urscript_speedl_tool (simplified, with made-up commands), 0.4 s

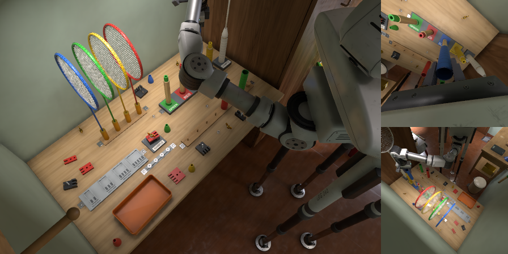R 29 766 925, 0 100 0, -2 0 100, 32. Base. Camera 1092, 0 85 52, 100 0 0

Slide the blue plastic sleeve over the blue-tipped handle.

speedl(in_tool([0.000, 0.000, 0.063, 0.00, 0.00, 0.00]), a=5)
rq_move(195)
set_base([0.000, 0.000, 0.000])
